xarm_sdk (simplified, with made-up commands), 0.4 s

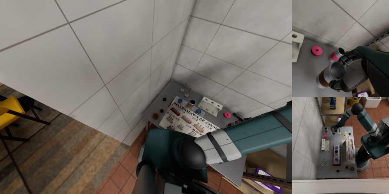R 369 -461 164, 0 0 -100, 54 -84 0, 44, tips 15 18 124, 24 78 125, 6 75 124. Base. Camera 6 188 931, 49 12 -86, 24 -97 0
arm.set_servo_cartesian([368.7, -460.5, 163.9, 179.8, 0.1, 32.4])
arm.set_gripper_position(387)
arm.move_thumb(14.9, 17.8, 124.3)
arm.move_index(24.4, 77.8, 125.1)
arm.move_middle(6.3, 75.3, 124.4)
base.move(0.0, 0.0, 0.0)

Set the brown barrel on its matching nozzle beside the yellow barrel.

arm.set_servo_cartesian([385.8, -406.5, 248.0, 180.0, -0.1, 36.9])
arm.set_gripper_position(227)
arm.move_thumb(17.0, 40.7, 119.1)
arm.move_index(22.8, 65.3, 123.1)
arm.move_middle(6.1, 67.0, 122.1)
base.move(-0.1, 0.0, 0.0)
